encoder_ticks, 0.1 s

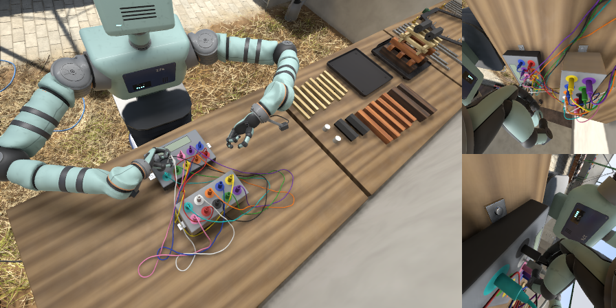R joints 81 66 -63 109 -51 70 6, 448 -44 888, 19 87 -45, -98 18 -7, 1, tips 15 29 90, 15 47 92, 6 38 53. L joints 88 81 -52 108 -60 59 -2, 564 116 1030, 63 -77 -10, 60 40 70, 11, tips 14 -23 90, 14 -56 92, 5 -37 62. Torso joints 121. Base. Camera 796 -108 1584, -35 33 -88, 47 87 14
2967,2803,1333,3293,1472,2845,2112,1,15,29,90,15,47,92,6,38,53,3053,2965,1458,3273,1363,2714,2029,11,14,-23,90,14,-56,92,5,-37,62,121,0,0,2048

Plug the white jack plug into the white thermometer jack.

2964,2801,1331,3287,1470,2848,2105,0,17,49,77,19,28,78,6,38,53,3054,2965,1457,3272,1362,2714,2029,11,14,-23,90,14,-56,92,5,-36,62,120,0,0,2048
